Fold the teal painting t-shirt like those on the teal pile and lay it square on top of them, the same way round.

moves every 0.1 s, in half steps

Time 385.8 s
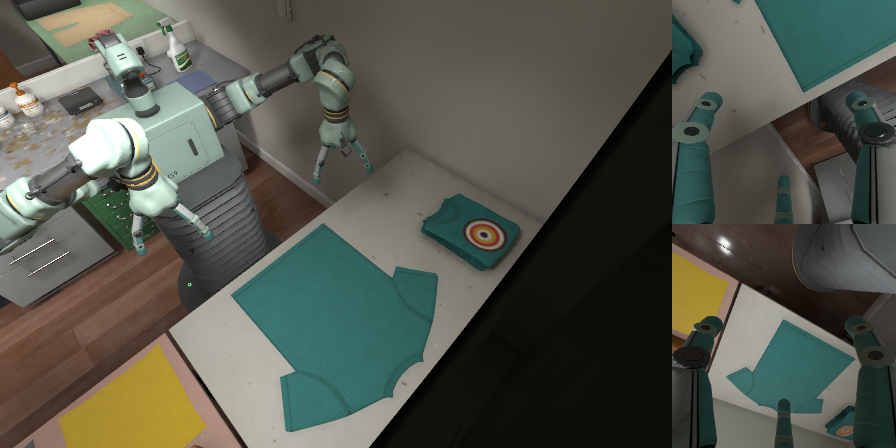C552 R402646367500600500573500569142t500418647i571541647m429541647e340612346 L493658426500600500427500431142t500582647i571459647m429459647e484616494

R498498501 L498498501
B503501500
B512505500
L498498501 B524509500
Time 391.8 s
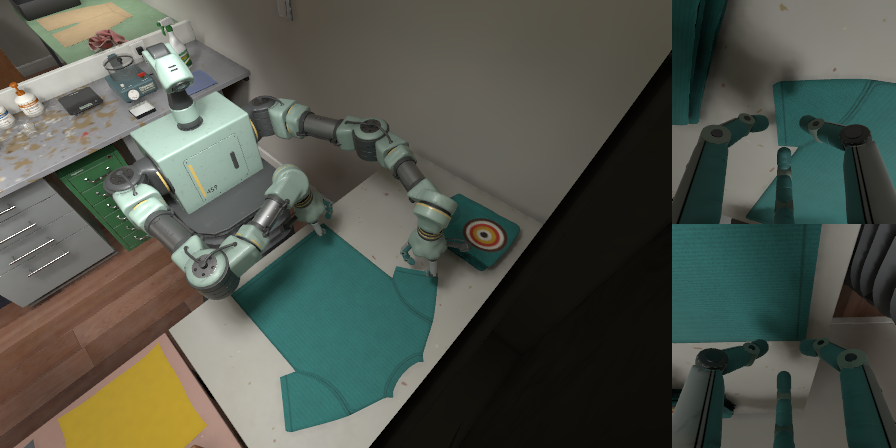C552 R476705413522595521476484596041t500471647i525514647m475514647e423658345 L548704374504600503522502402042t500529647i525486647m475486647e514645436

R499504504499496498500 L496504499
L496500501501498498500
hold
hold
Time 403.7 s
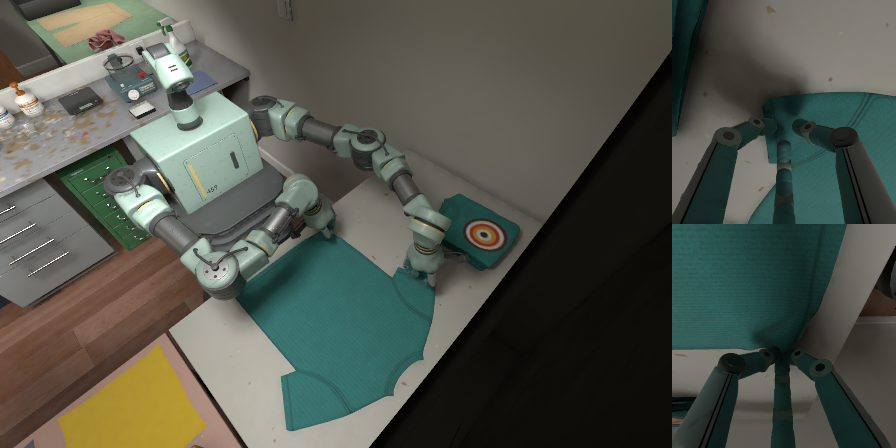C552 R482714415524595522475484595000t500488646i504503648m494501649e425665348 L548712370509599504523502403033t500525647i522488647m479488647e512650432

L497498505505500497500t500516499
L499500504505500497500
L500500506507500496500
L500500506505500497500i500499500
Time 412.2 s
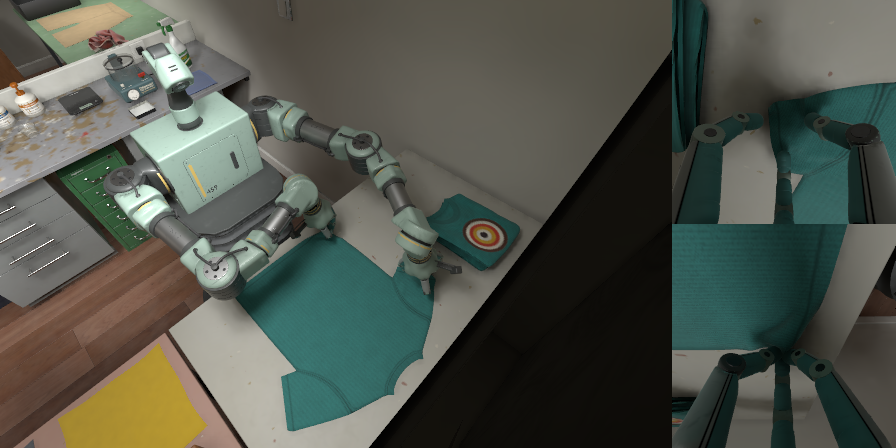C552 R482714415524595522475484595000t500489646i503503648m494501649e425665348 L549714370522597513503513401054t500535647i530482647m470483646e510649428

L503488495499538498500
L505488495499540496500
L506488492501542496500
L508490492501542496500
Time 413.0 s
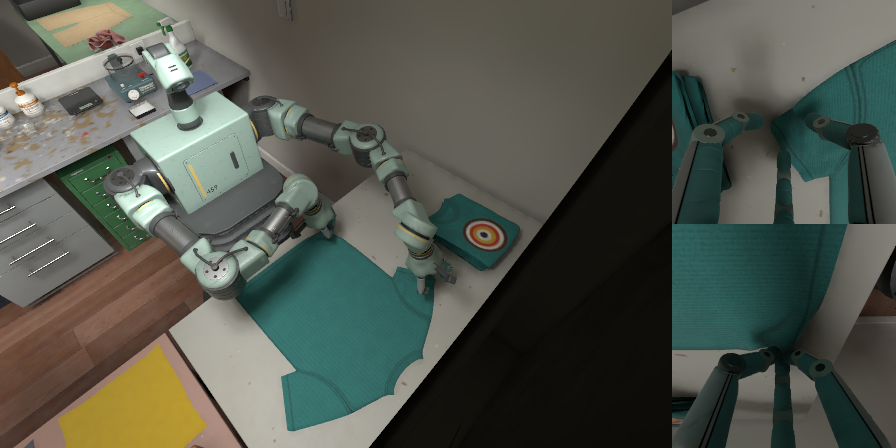C552 R482714415524595522475484595000t500489646i503503648m494501649e425665348 L552711367529596501458514410054t500535647i530482647m470483646e512647433

L512494491499536498500
L512496491499532498500
L510498491501528498500
L508498492501526498500
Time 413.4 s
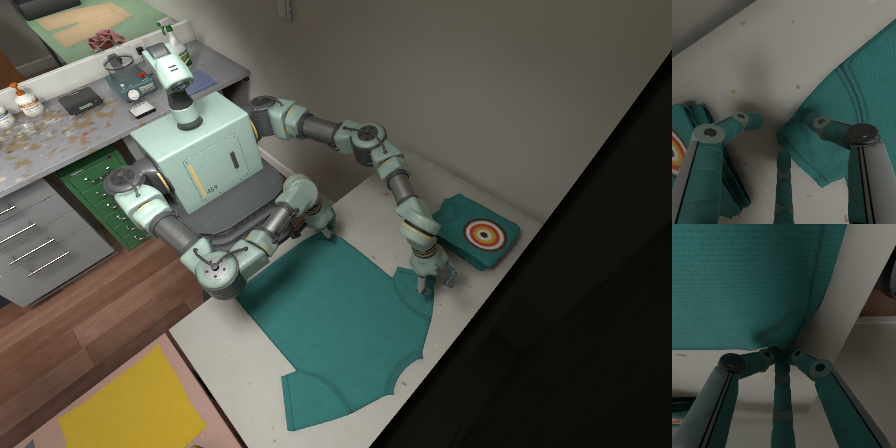C552 R482714415524595522475484595000t500489646i503503648m494501649e425665348 L555711365529595496441515421054t500535647i530482647m470483646e513648434

L506496492499522498500
L505496495499518498500
L503496497
hold
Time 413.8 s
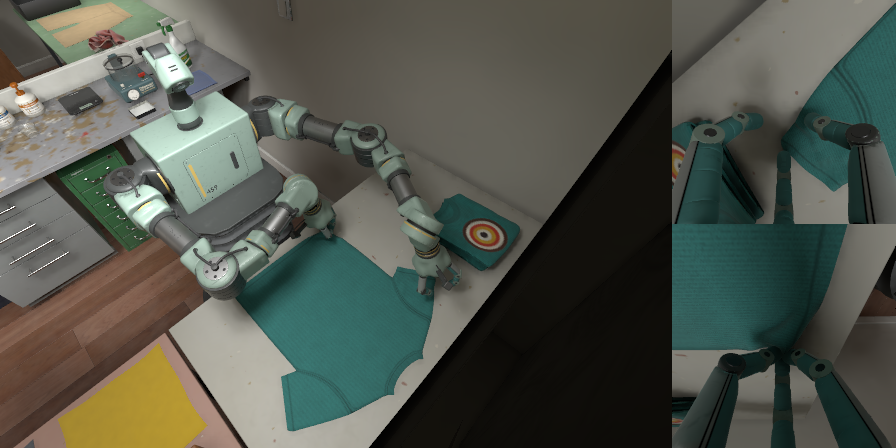C552 R482714415524595522475484595000t500489646i503503648m494501649e425665348 L557711363530595492432515428054t500535647i530482647m470483646e513648434

hold
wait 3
L496498501
L496500501
L496506501
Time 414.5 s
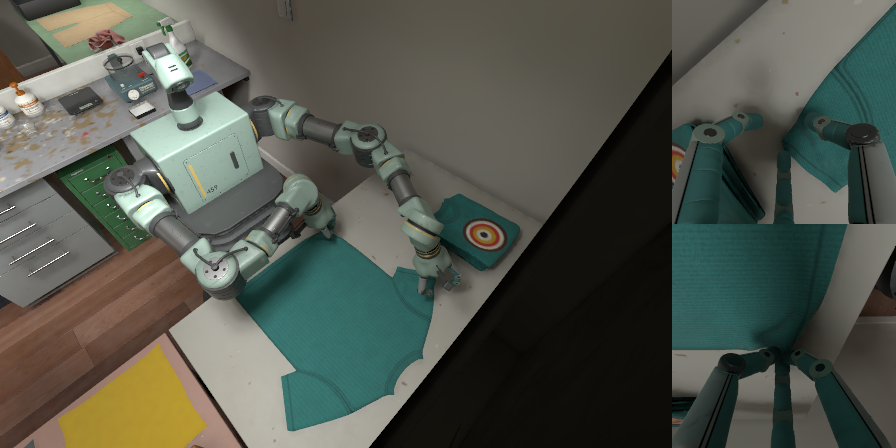C552 R482714415524595522475484595000t500488646i503503648m494501649e425665348 L557711363530595492432515428054t500535647i530482647m470483646e513648433

L496510501
L496514501
L496514501
L496516501
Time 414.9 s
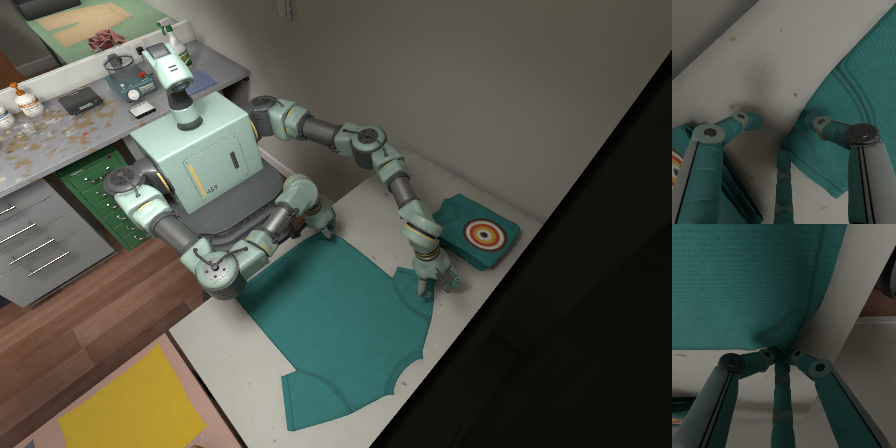C552 R482714415524595522475484595000t500488646i504503648m494501649e425665348 L557714363530595492432515428054t500535647i530482647m470483646e513650433

L496516501
L496516499
L496512499
L496508501
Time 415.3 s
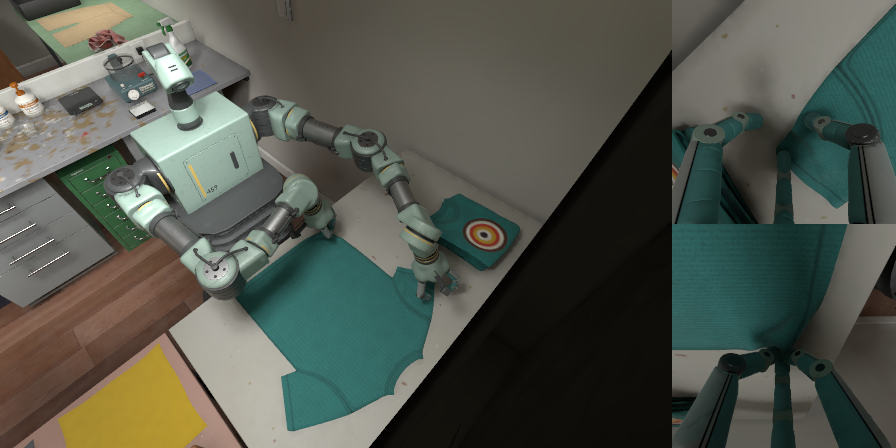C552 R482714415524595522475484595000t500488646i504503648m494501649e425665348 L557717363530595492432515428054t500535647i530482647m470483646e513652433

L496504501
hold
L496502501
Lt500494499i492505498m507505498
L494502500t500486496i483510494m517510494
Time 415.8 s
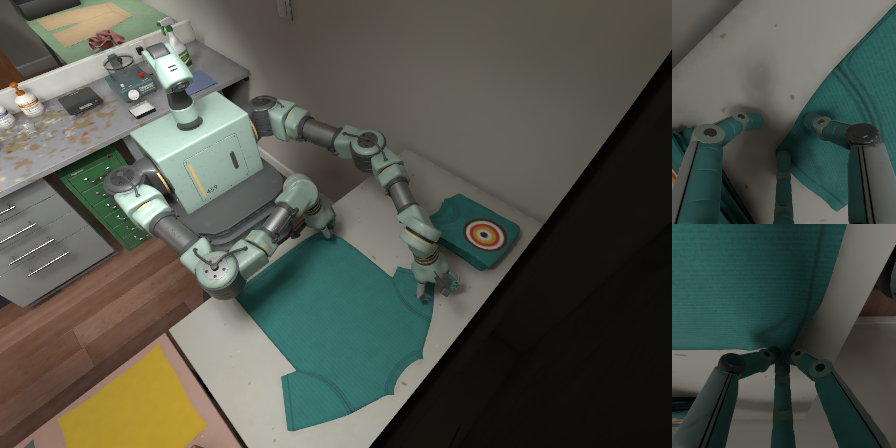C552 R482714415524595522475484595000t500488646i503503648m494501649e425665348 L556718363530595492432515428052t500534646i529483646m471483646e513652433

L494502500t500476491i472517486m528517486
L491500498t500473488i469518481m531518482
L491498498t500483493i481511490m519511490
L491496498t500495499i493503499m506503499
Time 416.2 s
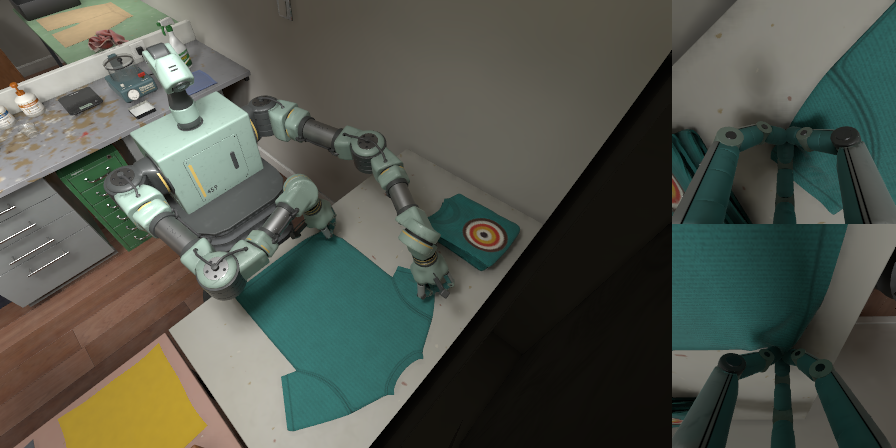C552 R482714415524595522475484595000t500489646i503503648m494501649e425665348 L556719362530595492432515428000t500509638i506499636m494499636e512652432

L491496498t500502503i498498503m501499503
Lt500509505i508493507m492494507
L493498498t500512505i514490508m486490508
L493498498t500509505i511492507m489492507
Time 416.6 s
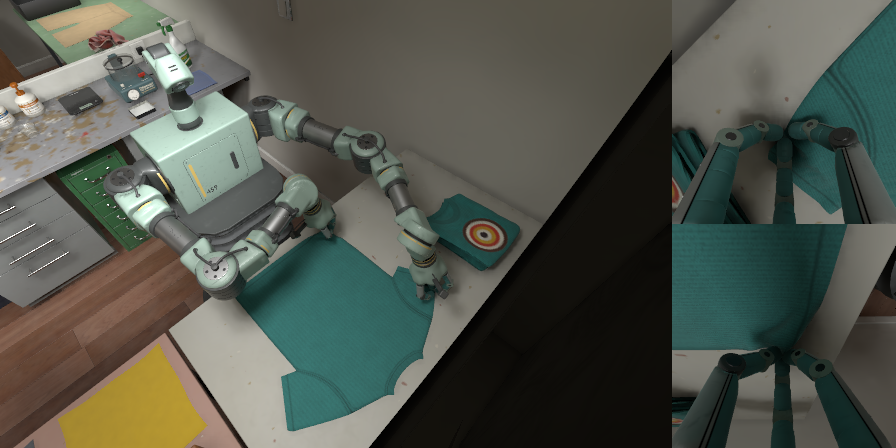C552 R482714415524595522475484595000t500488646i503503648m494501649e425665348 L555719362530595492432515428013t500517644i512494643m488494643e512652432

L491498498t500535506i494503498m506503498
L491498498t500528504i475514485m524514485
L489502499t500496494i456526474m543525475
L489508497t500484492i466520481m534520481
